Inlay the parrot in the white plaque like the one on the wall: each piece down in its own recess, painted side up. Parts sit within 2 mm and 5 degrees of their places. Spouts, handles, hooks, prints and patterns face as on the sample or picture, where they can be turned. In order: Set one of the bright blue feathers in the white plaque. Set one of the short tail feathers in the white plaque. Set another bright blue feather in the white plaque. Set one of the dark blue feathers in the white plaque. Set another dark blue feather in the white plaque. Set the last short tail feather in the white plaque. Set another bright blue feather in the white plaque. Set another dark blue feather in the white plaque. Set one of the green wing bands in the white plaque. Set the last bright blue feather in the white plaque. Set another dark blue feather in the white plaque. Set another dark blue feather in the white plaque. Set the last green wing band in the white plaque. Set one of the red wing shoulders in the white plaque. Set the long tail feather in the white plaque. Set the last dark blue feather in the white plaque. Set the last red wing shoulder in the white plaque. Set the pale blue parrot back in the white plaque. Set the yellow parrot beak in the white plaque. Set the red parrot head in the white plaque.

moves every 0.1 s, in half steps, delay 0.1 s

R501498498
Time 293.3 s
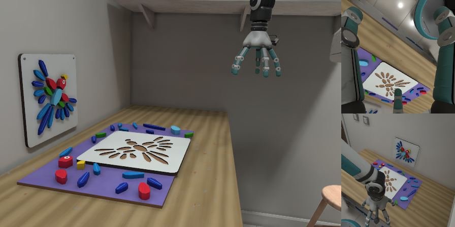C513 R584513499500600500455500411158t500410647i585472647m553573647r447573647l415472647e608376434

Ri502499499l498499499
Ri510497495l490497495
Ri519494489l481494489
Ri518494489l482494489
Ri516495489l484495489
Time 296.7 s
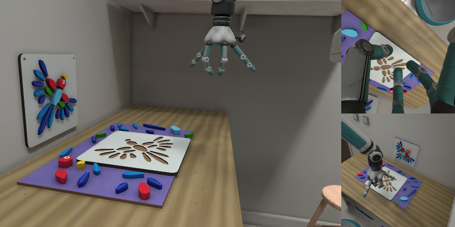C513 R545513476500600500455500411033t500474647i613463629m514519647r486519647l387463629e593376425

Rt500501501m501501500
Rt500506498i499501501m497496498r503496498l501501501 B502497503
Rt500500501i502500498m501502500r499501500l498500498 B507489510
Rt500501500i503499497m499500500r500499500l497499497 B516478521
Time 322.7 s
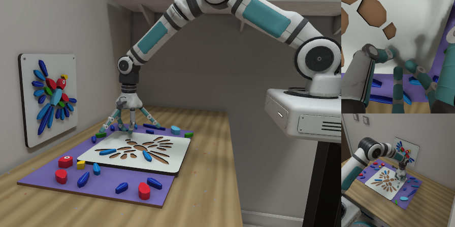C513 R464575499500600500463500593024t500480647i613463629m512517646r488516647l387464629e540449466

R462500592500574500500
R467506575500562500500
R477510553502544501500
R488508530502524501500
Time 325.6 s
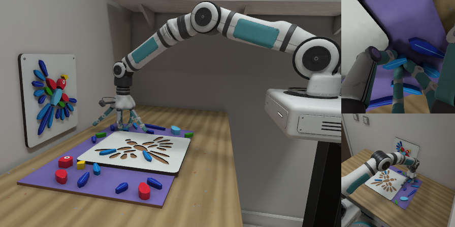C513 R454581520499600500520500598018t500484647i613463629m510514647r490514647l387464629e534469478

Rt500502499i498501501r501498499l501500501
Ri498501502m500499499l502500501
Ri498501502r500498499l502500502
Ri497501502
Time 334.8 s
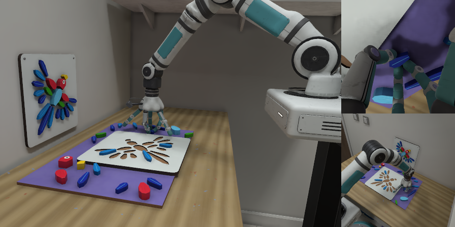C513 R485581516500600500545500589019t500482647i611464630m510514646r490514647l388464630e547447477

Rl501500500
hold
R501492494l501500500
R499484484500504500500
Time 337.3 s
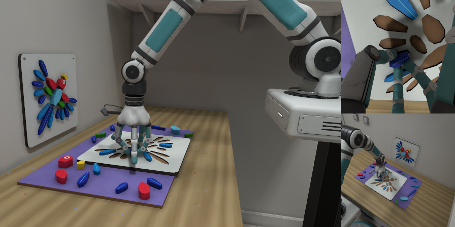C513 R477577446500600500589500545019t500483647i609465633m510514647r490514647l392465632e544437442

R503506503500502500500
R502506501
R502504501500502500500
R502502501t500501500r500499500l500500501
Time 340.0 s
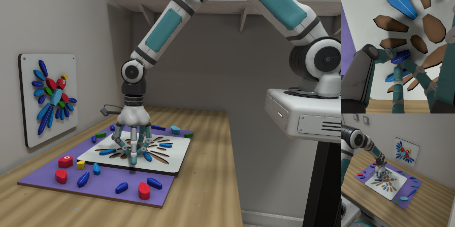C513 R477576444500600500589500545023t500481647i609465632m511516647r489516647l396466637e544437442

R501482412499468502500t500492500m505507500r495507500
R502490395500462500500t500492500m505507500r495507500
R504496387500458500500l497499497
R503502384498458499500
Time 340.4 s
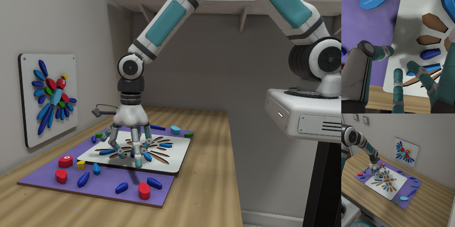C513 R476573427500600501577500564037t500473647i612464630m515521646r485521646l389464631e546435433

R502506391498460499500m501501500
R502512406497466501500l498500498
R503516427499472502500
R503514455499482502500l497499497
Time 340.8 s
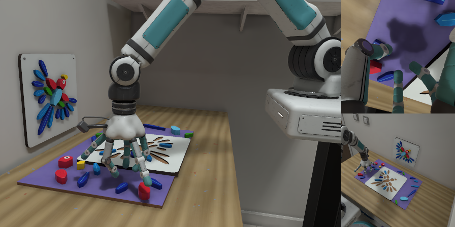C513 R476574403500600500555500584043t500471647i612464629m517524647r483524647l389464631e545439422

R503512479498492499500
R501506494
hold
hold
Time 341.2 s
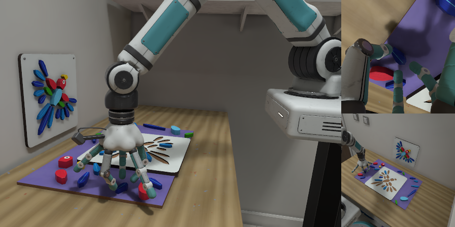C513 R476577396500600500547500588043t500471647i612464629m517524647r483524647l388464630e544441418

hold
R501502503
R501506503
R501510503
R502510501
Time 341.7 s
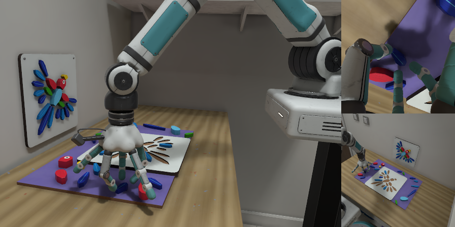C513 R476578396500600500547500588043t500471647i612464629m517524647r483524647l388464630e543442418

R504510502
R504506502
hold
hold
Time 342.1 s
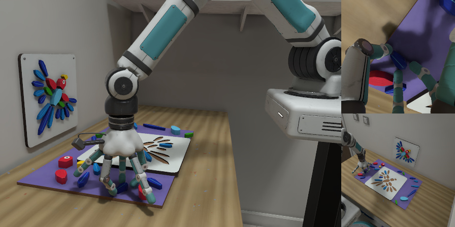C513 R476581396500600500547500588043t500471647i612464629m517524647r483524647l388464630e542443418

R502498501t500503500m498497500r502497500l499500499
Rt500505500m497496500r503496500
Rt500505500m497496500r503496500
Rt500505500m497496500r503496500
Rt500501500m497496500r503495500
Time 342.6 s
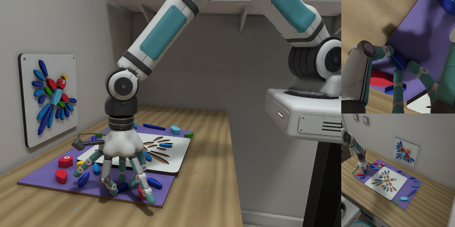C513 R476581396500600500547500588035t500475647i612464629m515521647r485521647l389464631e542443418

Rt500501499i499500501m499499499r501498499
Ri498501502l499500499
Ri497501503r501500499
Rt500502499l500500499
hold
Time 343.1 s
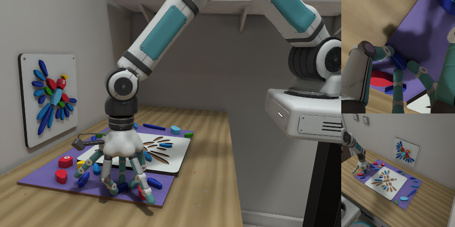C513 R476581396500600500547500588034t500475647i610464631m515520647r485520647l391465632e542443418

hold
R502490505499494502500
R505482509499486502500
R507472519500468500500
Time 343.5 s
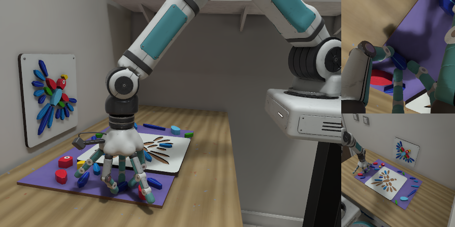C513 R476580397500600500544500590034t500475646i609465632m515520647r486520647l393466635e543443418

R510468531500446500500
R514472542500426500500
R518478548500412500500
R517486550500408500500
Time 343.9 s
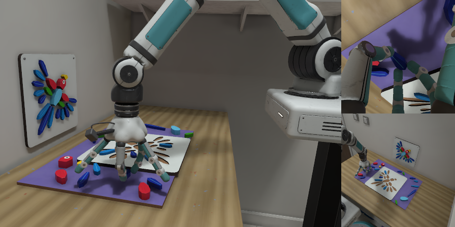C513 R478574403500600500501500600034t500475646i609465632m515520647r486520647l394466635e546438422

R517494550500408500500
R517500550502408501500
R517500550502406501500
R517498550501408498500
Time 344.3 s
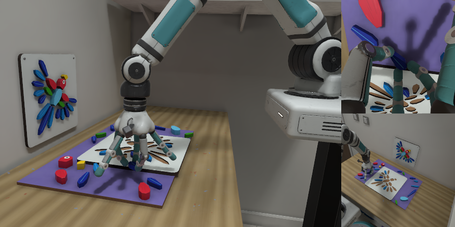C513 R482573414500600500436500577034t500475646i609465632m515520647r486520647l394466635e548434427

R515498549501408498500
R517498550500408500500
R518496548500408500500
R518496548500408500500
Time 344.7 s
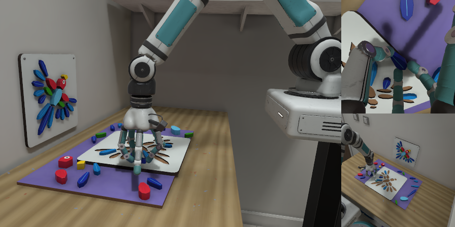C513 R485573425500600500402500518034t500475646i609465632m515520647r486520647l394466635e550432432

R515498549500408500500
R517500550500406500500
R517498550500406500500
R517498550500408500500
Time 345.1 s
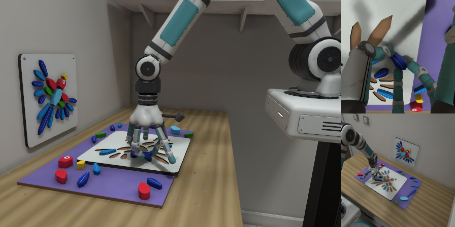C513 R489573435500600500413500450034t500475646i609465632m515520647r486520647l394466635e551430437

R518498548502408501500
R518498548502408501500
R518498548500408500500
R515498549500408500500
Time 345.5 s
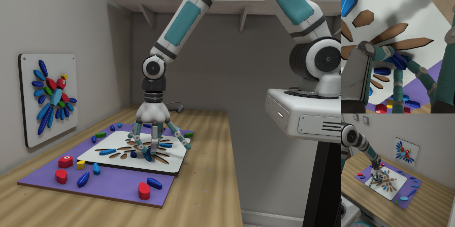C513 R492573445500600500465500406034t500475646i609465632m515520647r486520647l394466635e553429442

R515498549500408500500
R517498550500408500500
R517500550500408500500
R516502547502410501500
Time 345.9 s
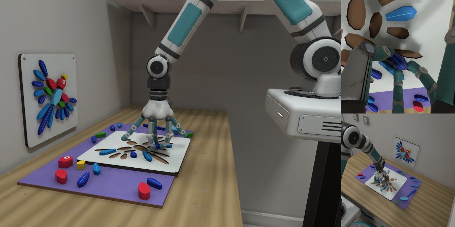C513 R495573456500600500533500406034t500475646i609465632m515520647r486520647l394466635e555428447

R515508540502420501500
R513512535500436500500
R510512522500458500500
R506510511500478500500
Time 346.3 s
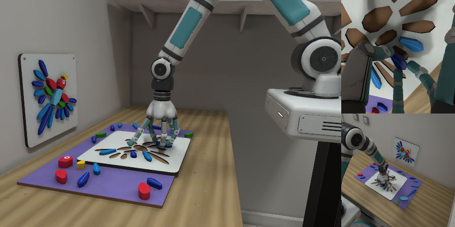C513 R498575464500600500577500437034t500475646i609465632m515520647r486520647l394466635e555429451

hold
hold
R502498501
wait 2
R502500501
R502504501
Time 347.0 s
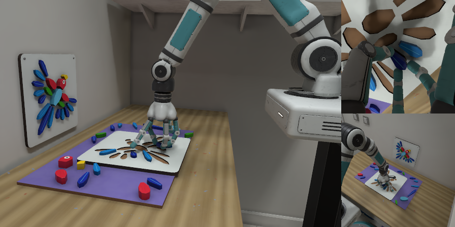C513 R498577465500600500581500441034t500475646i609465632m515520647r486520647l394466635e554429452

R502506501
R502506501
R502506501
R502504501t500501500r501499499l497499497
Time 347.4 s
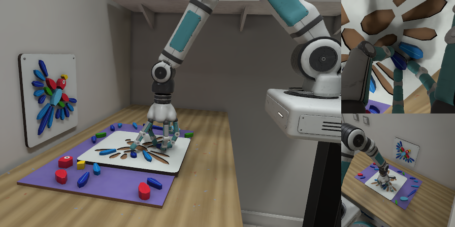C513 R498578465500600500581500441034t500475646i609465632m515520647r486520647l394466635e553430452

Rt500501500m499500500l499500499
Rt500499500m500501500r500501500l499500500
Rm501501500r499501500
hold
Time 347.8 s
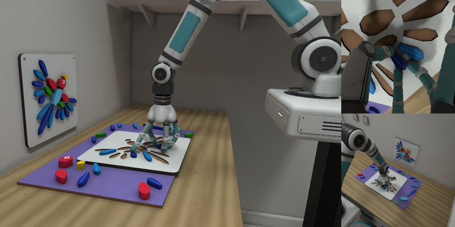C513 R498579465500600500581500441034t500475647i609465632m515521647r485520647l395466636e553431452

Rl499500500
Ri501500499r499501500l498499499
Ri502499498r500501500l496498497
R501492503i503499497l496498496
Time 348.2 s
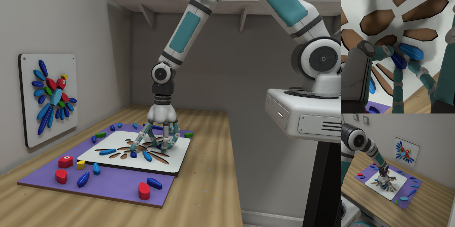C513 R498579465500600500581500441036t500474647i610465632m515521647r484521647l393466634e553431452

R499484506500504500500l496498496
R493476519500516500500l497499497
R485474537500530500500t500502500m499499500r501498500
R472478564500554500500m499498500
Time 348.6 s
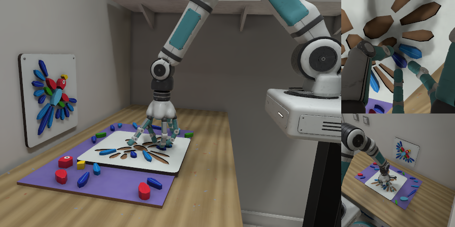C513 R497575468500600500576500435036t500474646i612464630m515521647r485522647l391464633e554429453

R462484588500574500500i499500501r501498499
R453492606500588500500t500501500i501500500r501499500
R451496612500594500500
R450498613502594501500t500501500i499500501m499499500r501499500l498499498
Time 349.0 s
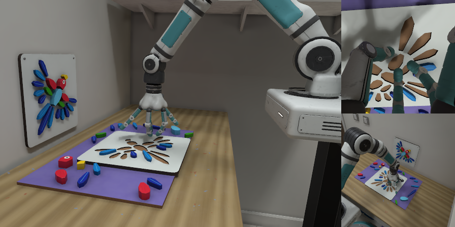C513 R488572487501600500527499404032t500477646i613463629m514519647r486520647l391464632e552433461

R450498613502594501500i500500499l497499497
R450500613502596501500i500500499r501499499
R450500613502596501500t500501499i500500499r501499499l498500498
R451500612502594501500t500501500i503499497r500499500l497499497
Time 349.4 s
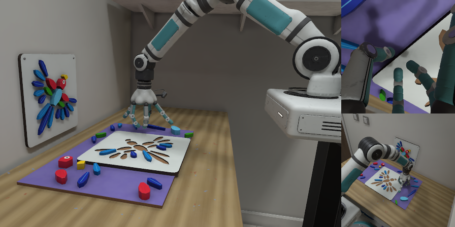C513 R477573513501600500457500410030t500477646i609465632m514519647r487519646l390464632e547444472

R452504608502592501500i503499497m499499499l498499498
R457512593502580501500i503499498l498499498
R466516574501564503500
R480516548501540503500t500501500i501500499l499500499
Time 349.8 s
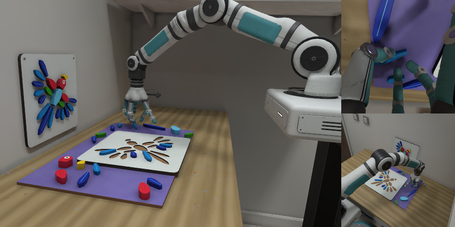C513 R467575534501600500412501453029t500478646i610464632m513518646r487518646l391464632e541461484

R492512523502520501500
R497504505502508501500t500500501i503499498m500500501l496499496
Rt500499500r501499500l496499496
hold
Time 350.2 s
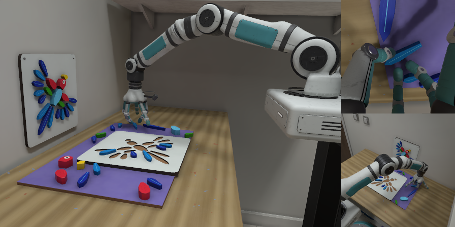C513 R465577539501600500406500467028t500479647i612464630m513518646r487518646l392465633e540469487

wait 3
R501498498
hold
R501498498
hold
hold
R503502499
R503506499
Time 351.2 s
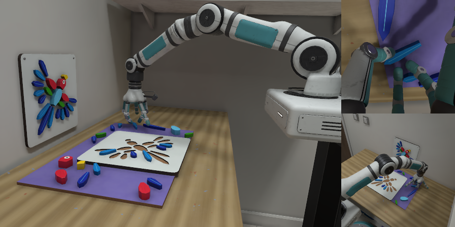C513 R465577539500600500406500467028t500478646i612464630m513518647r487517646l392465633e540469487

R503510499
R501510498
R501510498
R503508499
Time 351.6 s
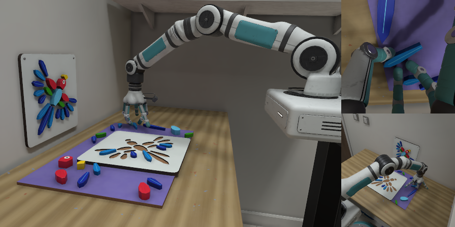C513 R465579539500600500406500467028t500478646i612464630m513518647r487517646l392465633e539470487

hold
hold
Rt500501500m499498500r501499500l495498496
R501498498t500505500m497496500r503497500
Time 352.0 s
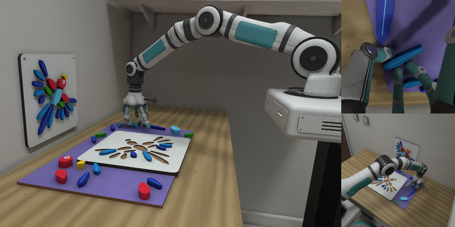C513 R465581539500600500406500467028t500478646i612464630m513518647r487517646l392465633e539471487

Rm497496500r503497500
Rt500505500m497496500r503496500
Rt500505500m497495500r503496500
Rt500500499m496495500r503496500
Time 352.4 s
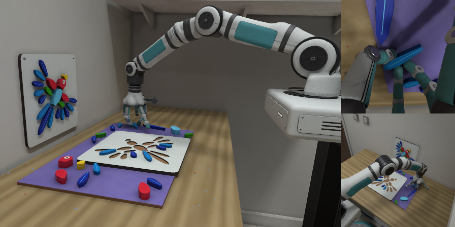C513 R465581539500600500406500467019t500483647i612464630m510514647r490514647l388463629e539471487

Rt500501499m499498499r500499499l501500501
Ri499500500l502501502
Ri499500501m501500498l503501503
Rl503501503
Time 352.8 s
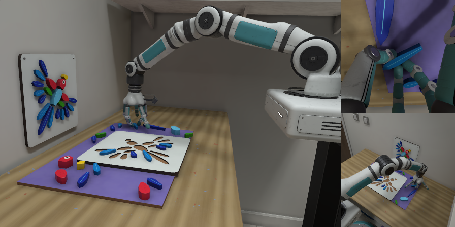C513 R465581539500600500406500467018t500482647i610464632m509513647r491513646l388464630e539471487

hold
R503496499r499499500l501500500
R504490495500504500500
R507482485500512500500
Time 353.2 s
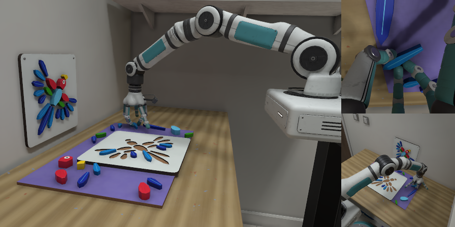C513 R465581539500600500406500467018t500482647i611464631m510513646r490514646l392465633e539471487

R516474466500528500500
R524468443500546500500
R533470418500564500500
R541476402500580500500
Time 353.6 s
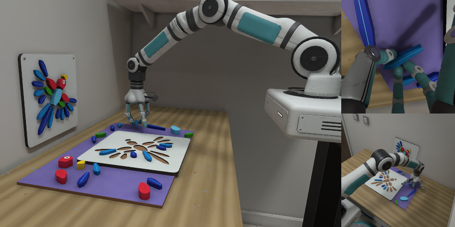C513 R468575530500600500400500493018t500482647i611464631m510513646r490514647l395465636e541461483

R545486393500588500500
R545494393500590500500
R546498396498588499500
R545498398498586499500
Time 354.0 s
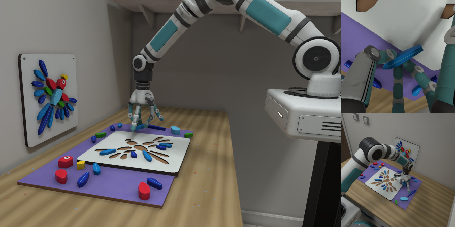C513 R478573507500600501417500555018t500482647i611464631m510513646r490514647l395465636e546445472

R543498397498586499500
R543498397500586500500
R544498399500586500500
R544498401497584501500
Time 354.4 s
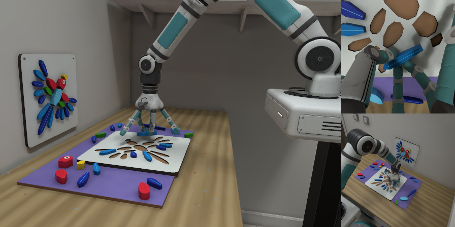C513 R487573484500600501467499594018t500482647i611464631m510513646r490514647l395465636e550435461

R543500403497582501500
R543500403498582499500
R538504412498576499500
R532510427500564500500
